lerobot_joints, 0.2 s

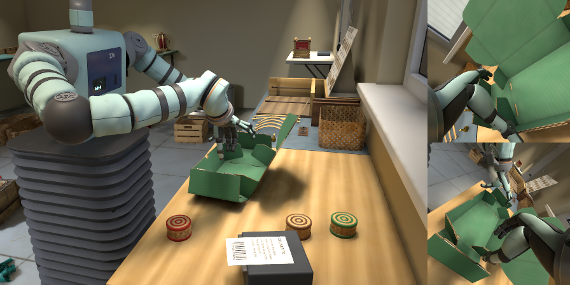R joints 66 57 -54 98 116 -70 -14, 508 -127 945, 4 0 -100, 18 98 1, 39, tips 12 7 105, 17 59 105, 4 60 105. L joints 47 30 -48 117 59 -132 122, 473 92 887, 7 2 -100, -97 -21 -7, 81, tips 13 31 89, 18 -110 90, 3 -111 91. Torso joints 246. Base. Camera 702 -930 1279, -26 90 -35, 96 26 -2
{"right_j1.pos": 65.6, "right_j2.pos": 57.0, "right_j3.pos": -54.0, "right_j4.pos": 97.8, "right_j5.pos": 115.8, "right_j6.pos": -70.3, "right_j7.pos": -14.3, "right_grip.pos": 49, "right_thumb_x.pos": 12.4, "right_thumb_y.pos": 7.2, "right_thumb_z.pos": 104.7, "right_index_x.pos": 17.5, "right_index_y.pos": 58.9, "right_index_z.pos": 105.2, "right_middle_x.pos": 3.7, "right_middle_y.pos": 59.6, "right_middle_z.pos": 105.2, "left_j1.pos": 46.8, "left_j2.pos": 30.3, "left_j3.pos": -48.2, "left_j4.pos": 117.5, "left_j5.pos": 59.4, "left_j6.pos": -131.8, "left_j7.pos": 122.2, "left_grip.pos": 100, "left_thumb_x.pos": 12.6, "left_thumb_y.pos": 30.9, "left_thumb_z.pos": 89.2, "left_index_x.pos": 17.9, "left_index_y.pos": -109.7, "left_index_z.pos": 89.7, "left_middle_x.pos": 3.3, "left_middle_y.pos": -110.7, "left_middle_z.pos": 90.6, "t1.pos": 245.7, "forward.pos": 0.0, "left.pos": 0.0, "turn_left.pos": 0.0}

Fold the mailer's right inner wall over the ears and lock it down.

{"right_j1.pos": 71.8, "right_j2.pos": 52.3, "right_j3.pos": -58.7, "right_j4.pos": 91.4, "right_j5.pos": 115.6, "right_j6.pos": -78.0, "right_j7.pos": -13.1, "right_grip.pos": 35, "right_thumb_x.pos": 12.4, "right_thumb_y.pos": 18.8, "right_thumb_z.pos": 104.7, "right_index_x.pos": 17.5, "right_index_y.pos": 59.1, "right_index_z.pos": 105.1, "right_middle_x.pos": 3.7, "right_middle_y.pos": 59.1, "right_middle_z.pos": 105.0, "left_j1.pos": 46.8, "left_j2.pos": 30.3, "left_j3.pos": -48.2, "left_j4.pos": 117.5, "left_j5.pos": 59.4, "left_j6.pos": -131.8, "left_j7.pos": 122.2, "left_grip.pos": 100, "left_thumb_x.pos": 12.7, "left_thumb_y.pos": 30.5, "left_thumb_z.pos": 89.6, "left_index_x.pos": 17.8, "left_index_y.pos": -109.2, "left_index_z.pos": 90.2, "left_middle_x.pos": 3.3, "left_middle_y.pos": -110.8, "left_middle_z.pos": 90.5, "t1.pos": 245.7, "forward.pos": 0.1, "left.pos": 0.0, "turn_left.pos": 0.0}
